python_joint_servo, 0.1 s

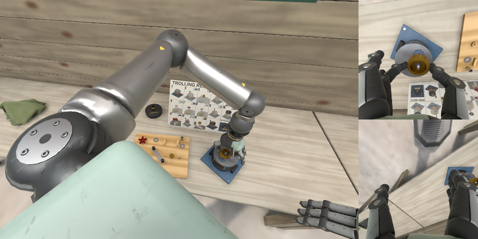R joints -25 140 33 144 -51 22 87, 351 -237 1181, 0 0 -100, 0 100 0, 126, tips 0 -75 145, 23 74 147, 0 74 147, -23 74 147. L joints 95 22 -113 105 -67 -2 103, 473 77 999, 1 -2 -100, -36 93 -3, 41, tips 0 31 145, 23 -78 145, 0 -28 147, -23 -82 144. Torso joints 885. Base. Head 41 51. Camera 112 49 1606, 47 41 -78, 66 -75 0
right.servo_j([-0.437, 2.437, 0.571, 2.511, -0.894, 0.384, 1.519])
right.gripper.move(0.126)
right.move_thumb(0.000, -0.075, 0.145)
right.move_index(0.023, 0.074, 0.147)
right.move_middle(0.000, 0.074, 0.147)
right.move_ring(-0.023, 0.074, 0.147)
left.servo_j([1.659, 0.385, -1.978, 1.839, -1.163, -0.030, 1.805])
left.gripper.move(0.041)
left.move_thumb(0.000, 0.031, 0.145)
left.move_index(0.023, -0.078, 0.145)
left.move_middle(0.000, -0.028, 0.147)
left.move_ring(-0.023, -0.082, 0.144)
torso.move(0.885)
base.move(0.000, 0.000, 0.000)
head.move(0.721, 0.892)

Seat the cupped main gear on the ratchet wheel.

left.servo_j([1.649, 0.383, -1.982, 1.831, -1.157, -0.037, 1.799])
left.gripper.move(0.026)
left.move_thumb(0.000, 0.017, 0.141)
left.move_middle(0.000, -0.008, 0.140)
